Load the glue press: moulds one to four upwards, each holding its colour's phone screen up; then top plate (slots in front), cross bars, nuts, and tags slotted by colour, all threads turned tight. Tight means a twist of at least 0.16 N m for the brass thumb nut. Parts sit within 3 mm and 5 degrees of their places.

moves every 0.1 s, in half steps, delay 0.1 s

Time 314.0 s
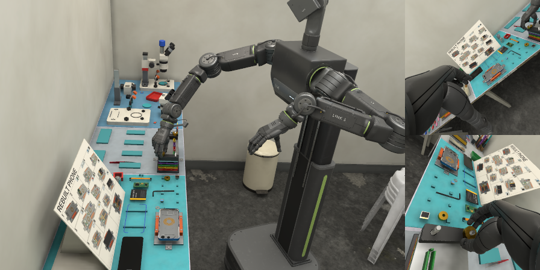C529 R469732611500600500456500410027t514519604i520559605m505559605r491534555l482533550e519646679 L562661514500600500600500509081t513510603i518411604m503410605r489410602l476412586e657630498

Rt499504500i500496500
Rt499498500i500496500m501500500
Ri500495500
Rt500502500i500499500m500498500
R503498503t501514497i499495498m499493498r500500499l501500499
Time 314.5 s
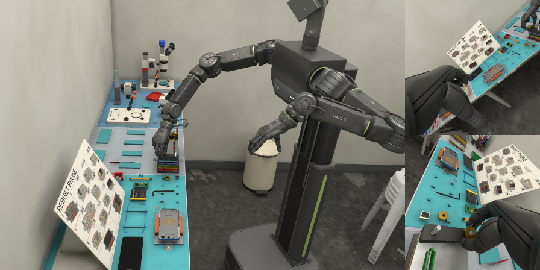C529 R469732611500600500456500410024t513520605i520555605m506557605r491534555l482533550e519646679 L562661514500600500600500509081t513510603i518411604m503410605r489410602l476412586e657630498

Rt502523493i499491496m499489496r500500497l501500498
Rt501520494
Ri499490497m500489496l501500498
Rr500500498l501500498
Rr500500498
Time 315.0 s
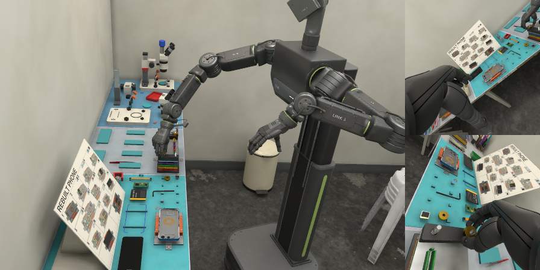C529 R469732611500600500456500410019t514523604i520553605m506556605r491533552l483533547e519646679 L562661514500600500600500509081t513510603i518411604m503410605r489410602l476412586e657630498

R502498502500504500500t500521493i498489497r500500498l500500498
R500498502500516500500t500524491i498488496m499487495r500500498l500500498
R501498504502528500500t501526490i498487495m499486494r500500498e485468481
R501498504502534500500t501527490r500501498l500501498e487460480
R501500504500538500500
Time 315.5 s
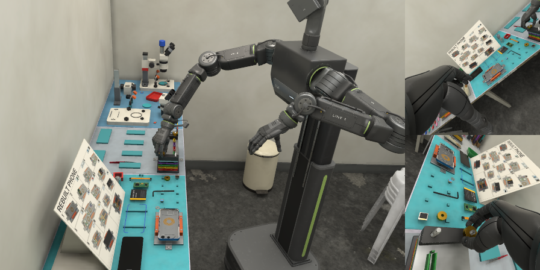C529 R469732611500600500451500413019t513523604i520553605m505556605r492533550l482533545e518643677 L562661514500600500600500509081t513510603i518411604m503410605r489410602l476412586e657630498

R501500504500538500500r500501499
R499498504498540500500
R499498504498540500500t506527489m499485493r500501499l500501499
R497498505500542502500
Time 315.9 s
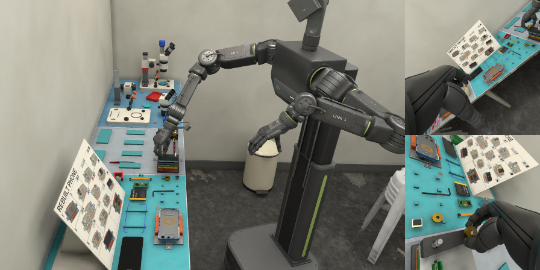C529 R470732611501600500431501428018t509524604i520551604m506556605r492534548l482534543e518642678 L562661514500600500600500509081t513510603i518411604m503410605r489410602l476412586e657630498

R497498505500542502500t508526489i497490496
R497498505500542502500
R495498507500542500500t509526490m498484493r500501499
R495498507500542500500
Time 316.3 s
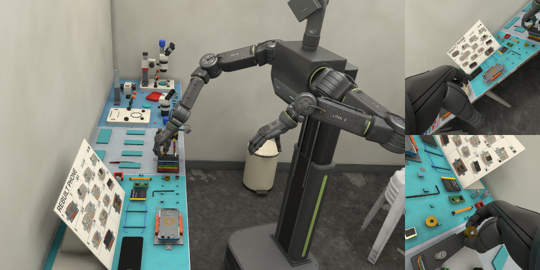C529 R470732611500600500417500444017t509524604i520551604m506557605r492535547l482535543e520648679 L562661514500600500600500509081t513510603i518411604m503410605r489410602l476412586e657630498

R495498507500542500500t510526490
R497498507500538502500
R498498509500530502500t511527489i499491497
R498498509500522500500
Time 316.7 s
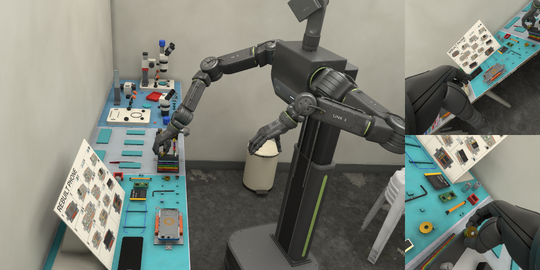C529 R469732610500600500405500469017t509524604i519550604m506557605r492536547l482535542e521651678 L562661514500600500600500509081t513510603i518411604m503410605r489410602l476412586e657629498

R496498509500518500500
R498498509502516500500
R498498509502516500500t512527489m499483492
R498498509502516500500
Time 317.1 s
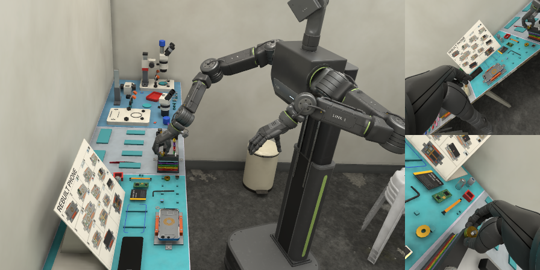C529 R469732610500600500402500479017t509524604i520550604m506557605r492536547l482535542e521652677 L562661514500600500600500509081t513510603i518411604m503410605r489410602l476412586e657629498

R498498509500516500500
R498498509500516500500
R498498509500516500500t512528488i497492497e497498488
R498498509500516500500
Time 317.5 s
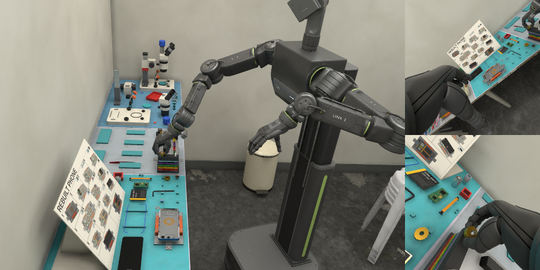C529 R469732610500600500401500488017t510524604i521550604m507557605r492536547l482535542e521653675 L562661514500600500600500509081t513510603i518411604m503410605r489410602l476412586e657629498

R501498504500496500500
Rt501519492i498492497m498482491
Rt494509497i499491497m498486495
R508498508
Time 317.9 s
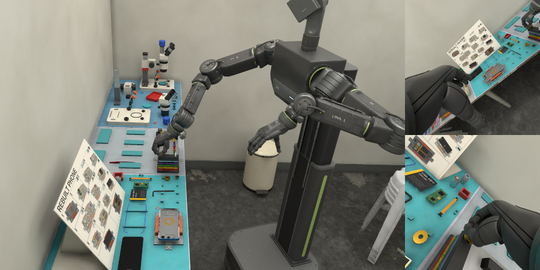C529 R468732610500600500401500488000t523542598i518548604m506553604r492536547l482535542e521652675 L562661514500600500600500509081t513510603i518411604m503410605r489410602l476412586e657630498

Ri499490496m499486494
R505498503500500500500t494510495i499488495m500484493
hold
Ri498488496
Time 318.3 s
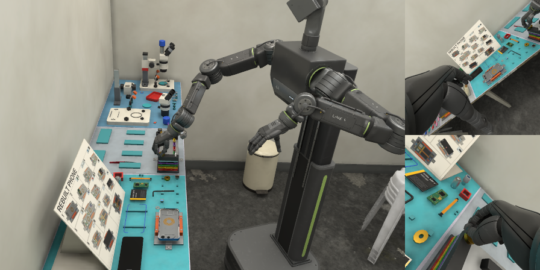C529 R468732610500600499401499487000t522543599i519548604m506553605r492536547l482535542e521652675 L562661514500600500600500509081t513510603i518411604m503410605r489410602l476412586e657630498

R505498505
R502498502500500500500t494511494m497484493
Ri498488495
Rt494512494i499488495
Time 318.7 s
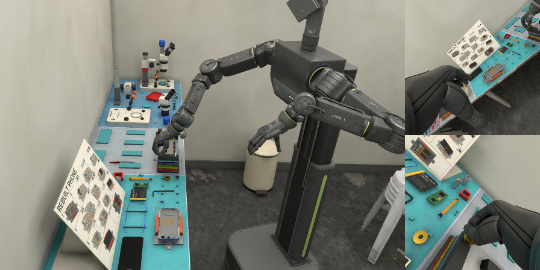C529 R468732609499600499401499487000t522542599i518547605m507551605r492536547l482535542e521652674 L562661514500600500600500509081t513510603i518411604m503410605r489410602l476412586e657630498

Rm498485493
Rt495512493
R508500506t496508494i498491496m498487493r500500501l500500501
R510500510t494495500i499502500m499497497r500500503l501498502
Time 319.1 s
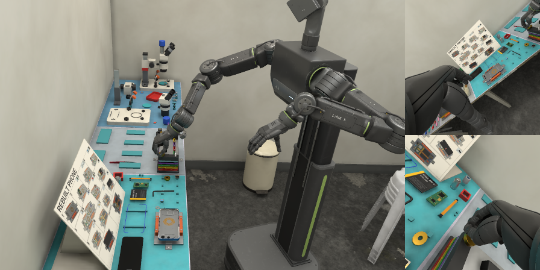C529 R468732609499600499401499487000t521542599i520547605m506550606r492536547l482535542e521652674 L562661514500600500600500509081t513510603i518411604m503410605r489410602l476412586e657630498

R513500511502502498500t492477504i501515502m500510500r500498507l501499504
Rt491469505i501516502m500515500r500499505l501498506
Rt490467506i501516501m500514500
Rt489470503m500508500r500500502
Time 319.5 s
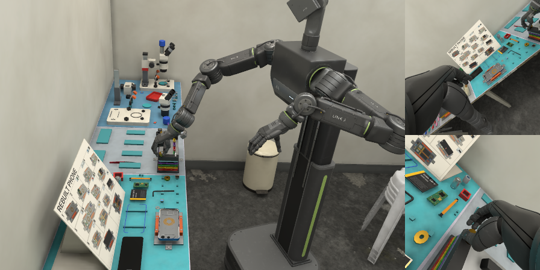C529 R469731610499600500401499488025t518524602i520561607m505562606r492534553l482533548e521652675 L562661514500600500600500509081t513510603i518411604m503410605r489410602l476412586e658630498

Rt496490500i500504499m500502499
Rt500501500r500500502l500500501
Ri500500499m500499500r500500501
Rt502504501
